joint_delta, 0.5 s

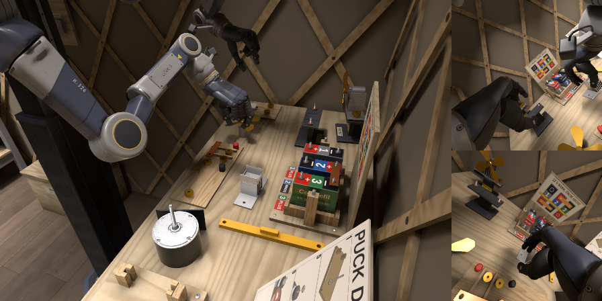R joints -28 36 -55 84 -11 -97 79, 384 160 156, 7 3 -100, 100 -2 7, 30, tips 15 24 125, 24 69 125, 6 69 126, -10 40 66, -21 39 60. L joints 20 99 131 116 -59 -116 -164, 364 347 260, 48 -21 -85, -78 35 -52, 31, tips 15 -15 125, 15 -78 125, 6 -43 74, -10 -41 66, -22 -39 59. Torso joints 710. Base. Camera 642 -532 574, -32 75 -57, 93 36 -5

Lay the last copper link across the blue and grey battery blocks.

R353483507437510465618499i500500500m500500500r500500500l500500499 L498501500501501501500499t500501500i500500500m500499499r500500499l500500499
